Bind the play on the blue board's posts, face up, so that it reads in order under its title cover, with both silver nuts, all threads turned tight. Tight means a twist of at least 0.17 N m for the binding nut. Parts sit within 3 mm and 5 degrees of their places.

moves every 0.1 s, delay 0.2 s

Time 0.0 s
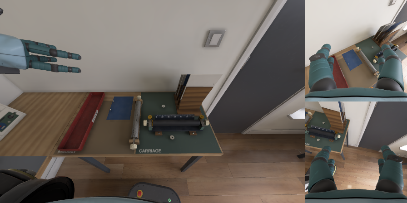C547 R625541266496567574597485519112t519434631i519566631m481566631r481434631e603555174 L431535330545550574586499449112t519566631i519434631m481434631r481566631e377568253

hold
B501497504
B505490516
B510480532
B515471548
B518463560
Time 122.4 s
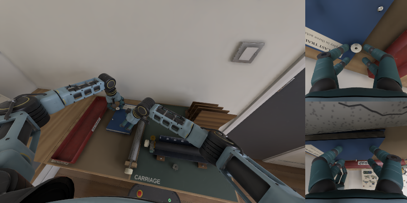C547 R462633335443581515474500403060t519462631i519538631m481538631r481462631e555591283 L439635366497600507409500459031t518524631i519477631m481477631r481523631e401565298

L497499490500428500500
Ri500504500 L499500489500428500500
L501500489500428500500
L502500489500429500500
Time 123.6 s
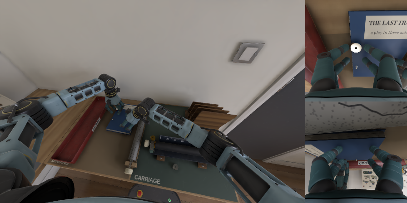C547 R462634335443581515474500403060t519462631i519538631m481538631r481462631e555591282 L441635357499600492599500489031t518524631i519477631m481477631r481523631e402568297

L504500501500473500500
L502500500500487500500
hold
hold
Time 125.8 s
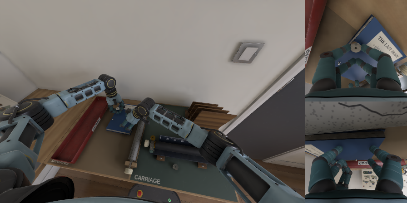C547 R462633335443581515474500403060t519462631i519538631m481538631r481462631e555591283 L443635357504600492590500544019t518517631i519482631m481493627r481505627e402569297

L490500500500568500500i500522491e500494502
L490500503500571500500r500492496
L491500505500572500500m500509496
L492499507500572500500
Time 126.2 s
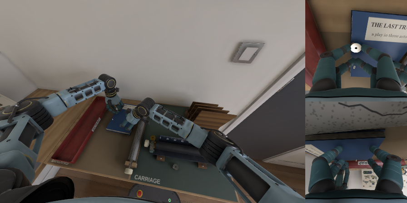C547 R462633335443581515474500403060t519462631i519538631m481538631r481462631e555591283 L440635357498600492597500476019t518517631i519482631m481493627r481505627e402569297

Rt501498500 L494500508500572500500
L496500510500572499500e500494502
L498500510500572500500t500487495i500521491m500508496r500493496
L501499511500572500500
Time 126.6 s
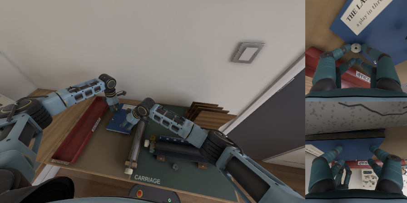C547 R462634335443581515474500403060t519462631i519538631m481538631r481462631e555591283 L437635360492600496544500410019t518517631i519482631m481493627r481505627e402567298

L503500510500571500500
L505499510500571500500
L507499508500572500500
L509499507500572500500e501497502
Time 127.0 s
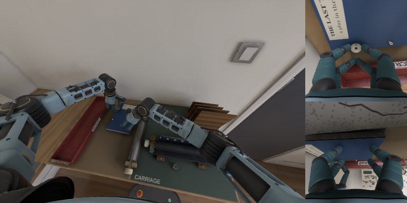C547 R462633335443581515474500403060t519462631i519538631m481538631r481462631e556591283 L437635363492600503460500408019t518517631i519482631m481493627r481505627e402566298

L511500505500572500500e501496502
L511499503500572500500
L512499500500572500500
L512499498500572500500
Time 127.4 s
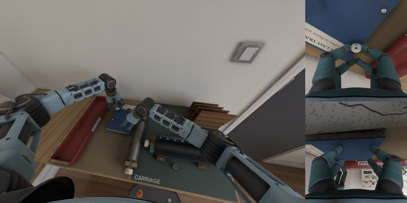C547 R462633335443581515474500403060t519462631i519538631m481538631r481462631e556591282 L440635366497600508404500472019t518518631i519483631m481493627r481505627e402565298

L511500496500572500500
L509500493500572500500
Ri500503500 L508499491500572500500e501498502
L506499490500571500500t500486495i500521491r500492496e500496501
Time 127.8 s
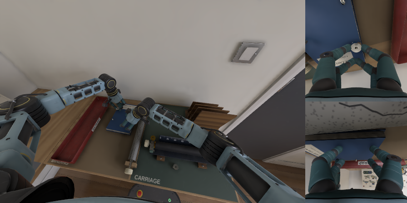C547 R462633335443581515474500403060t519462631i519538631m481538631r481462631e556591282 L444635365504600507417500555019t518518631i519483631m481493627r481505627e402565298

L504499490500571500500e502497503
L501499489500570500500e500499500
L500499491500560500500e501499501
L499499493500546500500
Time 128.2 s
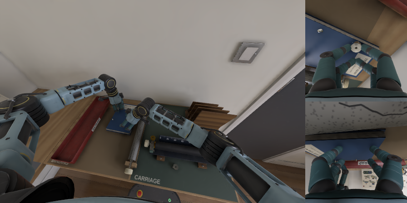C547 R462633335443581515474500403060t519462631i519538631m481538631r481462631e555591282 L446635362508600501488500599019t518517631i519482631m481493627r481505627e401564298

L499499496500528500500
Ri500503501
hold
hold
